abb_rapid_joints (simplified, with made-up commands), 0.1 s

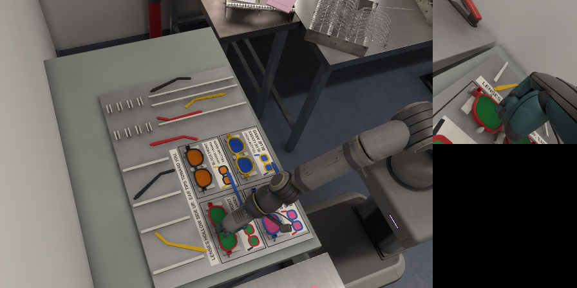R joints -9 42 -13 97 127 9 -122, 626 -1 41, 17 0 -98, 98 0 17, 0, tips 18 38 68, 14 41 105, 5 37 62. Torso joints 569. Base. Camera 864 303 1088, -25 -46 -85, -93 35 9
MoveAbsJ [-8.7,41.7,-13.4,97.1,127.3,9.0,-122.1], v10, fine, tool0;
g_MoveTo 0.0;
Set_thumb [17.6,37.5,67.5];
Set_index [14.4,40.6,104.7];
Set_middle [4.8,36.7,62.3];
Set_torso [569.0];
Set_base [0.0,0.0,0.0];

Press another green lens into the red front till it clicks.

MoveAbsJ [-12.1,43.5,-16.5,96.9,130.5,10.3,-122.8], v150, fine, tool0;
Set_thumb [17.5,37.6,67.6];
Set_index [14.2,41.4,105.0];
Set_middle [4.8,36.7,62.2];
Set_base [-0.1,0.1,0.0];
